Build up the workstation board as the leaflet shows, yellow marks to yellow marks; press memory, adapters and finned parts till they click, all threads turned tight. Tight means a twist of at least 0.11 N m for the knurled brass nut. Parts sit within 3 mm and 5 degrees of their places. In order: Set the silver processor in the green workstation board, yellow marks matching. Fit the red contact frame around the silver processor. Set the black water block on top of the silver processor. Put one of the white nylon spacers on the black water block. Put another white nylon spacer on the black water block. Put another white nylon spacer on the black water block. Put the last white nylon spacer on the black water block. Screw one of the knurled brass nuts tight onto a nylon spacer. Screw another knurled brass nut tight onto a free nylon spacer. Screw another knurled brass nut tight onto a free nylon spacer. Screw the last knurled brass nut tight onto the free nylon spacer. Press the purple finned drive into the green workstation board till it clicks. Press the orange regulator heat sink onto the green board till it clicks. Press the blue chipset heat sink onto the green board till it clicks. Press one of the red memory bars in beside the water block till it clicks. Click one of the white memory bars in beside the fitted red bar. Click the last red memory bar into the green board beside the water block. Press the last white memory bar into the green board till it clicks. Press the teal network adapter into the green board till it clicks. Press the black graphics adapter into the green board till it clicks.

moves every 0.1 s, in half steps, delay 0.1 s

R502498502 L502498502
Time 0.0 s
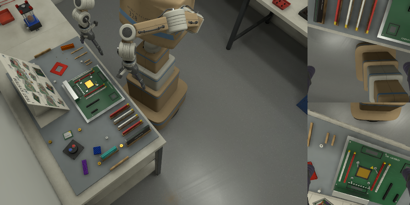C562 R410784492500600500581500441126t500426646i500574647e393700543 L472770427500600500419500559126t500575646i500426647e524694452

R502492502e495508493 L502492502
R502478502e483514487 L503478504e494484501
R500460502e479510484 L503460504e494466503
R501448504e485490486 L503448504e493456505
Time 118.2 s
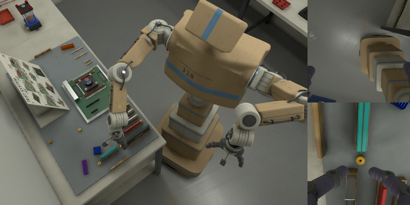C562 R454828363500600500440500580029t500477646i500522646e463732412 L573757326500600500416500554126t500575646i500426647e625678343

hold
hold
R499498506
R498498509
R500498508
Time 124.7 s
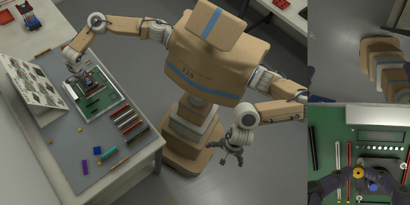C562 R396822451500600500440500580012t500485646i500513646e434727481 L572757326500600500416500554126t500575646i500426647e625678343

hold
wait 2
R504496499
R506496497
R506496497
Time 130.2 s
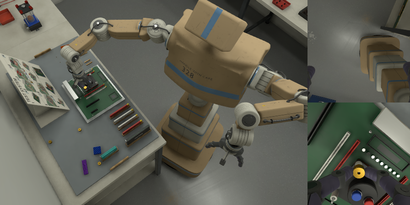C562 R396826451499600500403500522015t500484646i500516646e435739483 L573757326500600500416500554126t500575646i500426647e625678343

R502496502500376502500e495490493
R502496502500378502500
R504494501500376502500t500501500
R504494501500376500500t500499500i500502500
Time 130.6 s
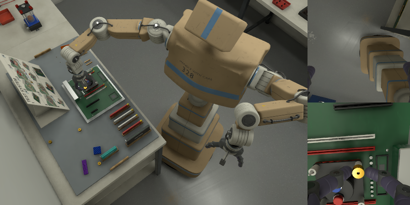C562 R396826451499600500420499440018t500482646i500516646e434737483 L572757326500600500416500554126t500575646i500426647e625678343

R502496502500376500500
R502496502500378502500
R504496501500374502500
R504496501500376502500
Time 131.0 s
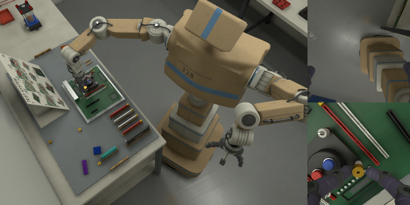C562 R396826451500600499497499400020t500481646i500518646e434736483 L572757326500600500416500554126t500575646i500426647e625678343

R504496501500374502500e497490493
R502496502500376502500t500499500
R502496500502376502500
R504496501502376500500
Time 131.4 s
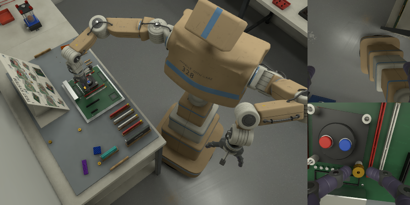C562 R396826451499600499576500435021t500481646i500518646e434734483 L572757326500600500416500554126t500575646i500426647e625678343

R504494501500374500500
R502494502500376502500
R504496501500376502500
R504496501500376502500
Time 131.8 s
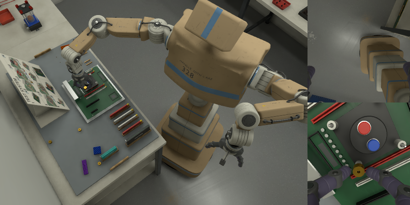C562 R396825451500600500598500519022t500480646i500518646e434733483 L572757326500600500416500554126t500575646i500426647e625678343

R504496499500374500500e500486490
R502496500500376500500
R502494500500376502500
R502496502500378502500
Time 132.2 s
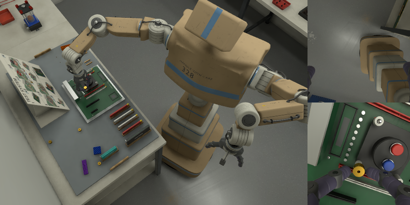C562 R396825451500600500546500589022t500480646i500518646e434731482 L572757326500600500416500554126t500575646i500426647e625678343

R503496504500378502500t500504500i500496500
R504496501500374500500
R504496501500386500500t500504500
R502496500500424500500t500504500i500496500
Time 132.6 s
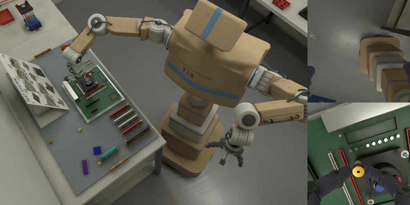C562 R396825451500600500460500592017t500483646i500516646e434730482 L572757326500600500416500554126t500575646i500426647e625678343

R502496500500470500500t500503499i500494498
Rt500512495i500482492
R504496501t500520490i500471484
Rt500521489i500469482
